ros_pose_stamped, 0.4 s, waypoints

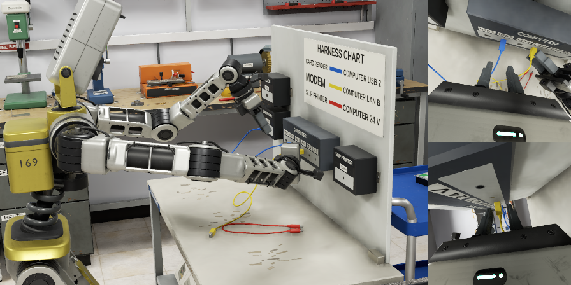R 688 -23 996, 54 84 0, 0 0 -100, 31. L 629 86 1057, 50 -4 -87, -2 -100 3, 31. Base. Camera -10 -1727 1514, 25 94 -25, 96 -26 -4
right_pose: {position: {x: 0.6881, y: -0.0225, z: 0.9960}, orientation: {x: -0.678, y: 0.197, z: -0.197, w: 0.681}}
right_gripper: {position: 0.0309}
left_pose: {position: {x: 0.6289, y: 0.0856, z: 1.0569}, orientation: {x: 0.966, y: -0.003, z: 0.257, w: 0.017}}
left_gripper: {position: 0.0308}
base: {forward: 0.0000, left: 0.0000, turn_left: 0.000}

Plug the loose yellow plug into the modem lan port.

right_pose: {position: {x: 0.6029, y: -0.0694, z: 0.9974}, orientation: {x: -0.678, y: 0.196, z: -0.197, w: 0.680}}
left_pose: {position: {x: 0.5492, y: 0.0552, z: 1.0347}, orientation: {x: 0.936, y: -0.220, z: 0.261, w: 0.090}}
